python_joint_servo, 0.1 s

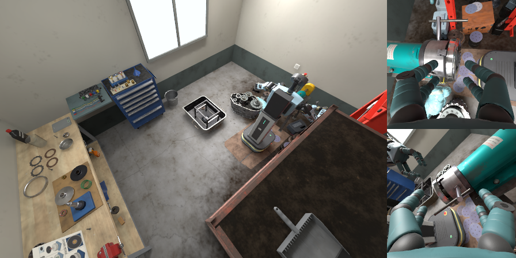R joints 31 39 -31 69 111 -81 39, 501 -183 757, 0 90 -44, 77 -27 -57, 99, tips 19 -58 132, 19 58 131, -19 58 131, -19 -58 131. L joints 23 47 -41 123 63 -68 56, 410 69 778, 21 -56 -80, -98 -12 -17, 47, tips 19 32 131, 19 -32 131, -19 -32 131, -19 32 131. Torso joints 584. Base. Camera -1518 -357 2365, 29 45 -84, 79 -60 -5
right.servo_j([0.546, 0.683, -0.541, 1.199, 1.941, -1.410, 0.678])
right.gripper.move(0.099)
right.move_thumb(0.019, -0.058, 0.132)
right.move_index(0.019, 0.058, 0.131)
right.move_middle(-0.019, 0.058, 0.131)
right.move_ring(-0.019, -0.058, 0.131)
left.servo_j([0.405, 0.821, -0.710, 2.152, 1.105, -1.183, 0.973])
left.gripper.move(0.047)
left.move_thumb(0.019, 0.032, 0.131)
left.move_index(0.019, -0.032, 0.131)
left.move_middle(-0.019, -0.032, 0.131)
left.move_ring(-0.019, 0.032, 0.131)
torso.move(0.584)
base.move(0.000, 0.000, 0.000)

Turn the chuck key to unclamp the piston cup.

right.servo_j([0.540, 0.681, -0.544, 1.204, 1.936, -1.404, 0.670])
right.move_thumb(0.019, -0.058, 0.131)
left.servo_j([0.398, 0.819, -0.715, 2.139, 1.099, -1.171, 0.961])
left.gripper.move(0.048)
